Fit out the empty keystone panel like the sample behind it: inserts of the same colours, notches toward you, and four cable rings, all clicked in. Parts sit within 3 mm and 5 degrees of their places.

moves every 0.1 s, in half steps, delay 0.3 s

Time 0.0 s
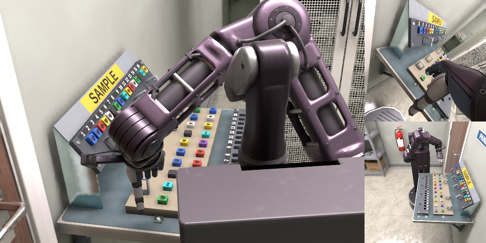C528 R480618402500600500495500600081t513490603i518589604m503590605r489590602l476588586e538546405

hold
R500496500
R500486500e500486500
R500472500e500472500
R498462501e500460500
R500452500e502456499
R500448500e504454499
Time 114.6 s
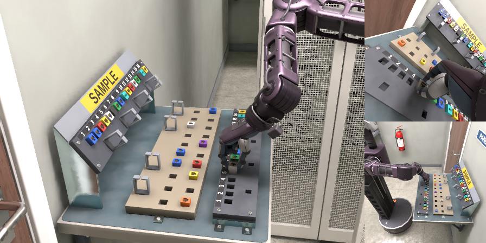C528 R528637448500600501402500521007t513526605i513554605m506537553r491536547l482535543e568563502

R501504498
hold
hold
R501500498t502509498i501492498
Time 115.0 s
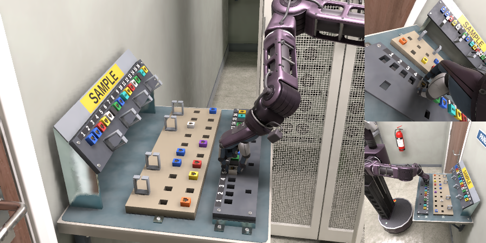C528 R528639448500600501402500521007t513526605i513554605m506537553r491536547l482535543e567565502

Rt501504499i500497499
Rt500499500i500501500
Rt500497500i500503500
R499492498500498500500t500495500i501504500
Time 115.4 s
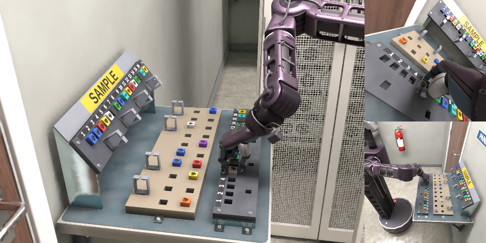C528 R528639448500600501402500521007t513526605i513554605m506537553r491536547l482535543e567565502

R498482499498496501500t500492500i500506500m500499503r500500502l500499503
R492480500t500494500i500504500m500499506r500499503e506480505
R488484501i499502500m500499506r500498506l501498505
R480490504t499499500m500500505l500499503
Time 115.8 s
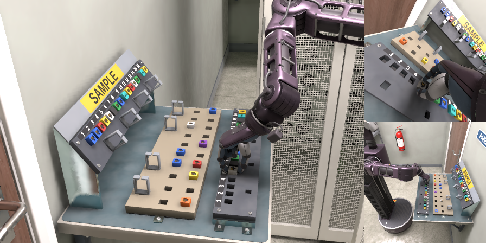C528 R527638448500600500402500520013t513522605i514558605m506537553r491536547l482535543e567565502

R476496505m500501504r500500503l500500502
R480508504r500500502l500500501
R490520501t500501500r500500502l500500501
R495524497
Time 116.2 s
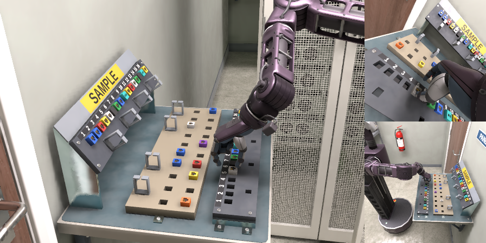C528 R524636449500600500402500520018t513517605i513561605m506536560r491534553l482533547e568562502

R499528498l500500501
R500530500r500500501l501500501
Rt503502500
hold
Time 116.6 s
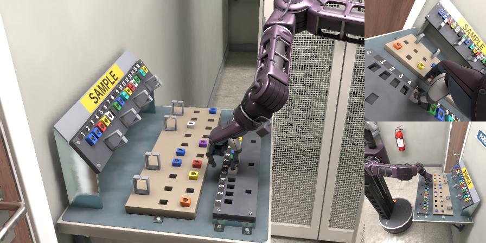C528 R522637449500600499402500520020t511516604i513561605m506537562r492534555l481534548e568563502

Rt504502501l500499501
R498526501
R498510501
R496496501t503503501i500498500
R489490497t502503500i501494499r500500499l501500499
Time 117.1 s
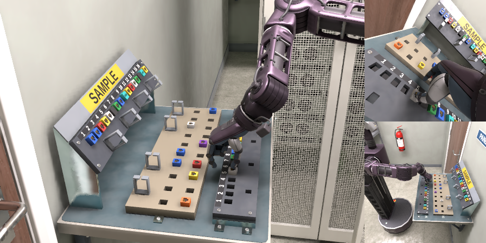C528 R522637449501600499402501519019t511517604i513561605m506537562r492534556l482533550e568564502

R479486493t501509498i501489498m500500497r500500497l501500498e494490487
R464488490t499500500i499500500m500500501r500500501l501500500e491490482
R451494487i499504501r500500501l500500501e487496477
R444498487m499500502
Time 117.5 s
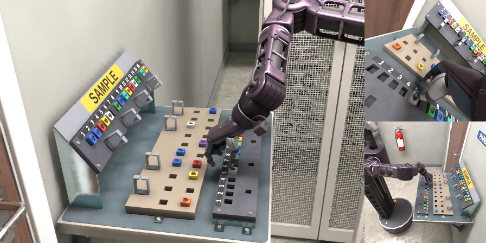C528 R520636449501600499402501520015t513520604i513557605m506537562r492534555l482533550e568563502

R445502489
R460504491
R475506493
hold
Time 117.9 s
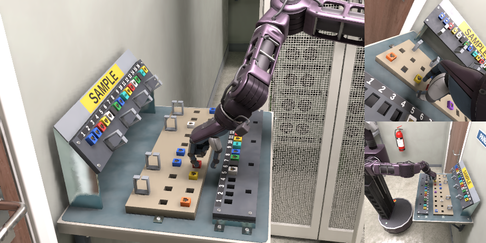C528 R509635447501600500402501520016t513520605i512559606m505537563r492534556l482533550e565562497

R499502496
hold
hold
R501512498
